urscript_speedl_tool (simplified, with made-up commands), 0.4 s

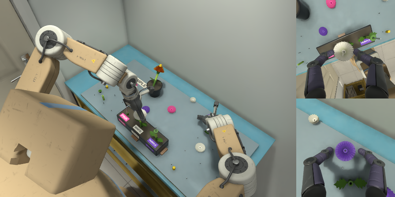R 270 889 584, 18 77 62, 96 0 -28, 67, tips 0 -42 146, 0 41 147. L -62 748 522, 15 99 7, 41 0 -91, 49, tips 0 28 146, 0 -38 146. Base. Camera 917, -3 78 63, 100 4 0

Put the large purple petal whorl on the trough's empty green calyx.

right: speedl(in_tool([0.002, 0.000, -0.001, 0.02, 0.01, -0.02]), a=5)
right: rq_move(150)
right: set_thumb([0.000, 0.023, 0.000])
right: set_index([0.000, -0.021, 0.000])
left: speedl(in_tool([0.001, -0.002, -0.001, 0.00, 0.01, -0.03]), a=5)
left: rq_move(140)
left: set_thumb([0.000, 0.025, 0.003])
left: set_index([0.000, -0.033, 0.003])
set_base([0.000, 0.000, 0.000])
